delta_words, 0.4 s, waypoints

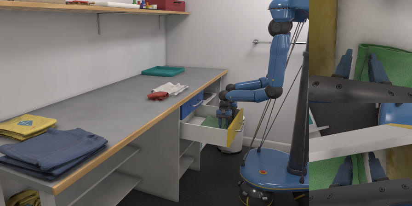R 564 708 1928, 4 100 -2, 89 -4 -45, 36. L 469 708 1740, 3 100 -2, -89 4 46, 37. Base. Camera 1273, -1 29 96, 100 2 0

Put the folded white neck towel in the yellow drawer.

R right 2 up 48 near 1 tipaway 2 tipleft 4 open 4 L right 2 up 48 near 1 tipaway 2 tipleft 4 open 5 B500500500
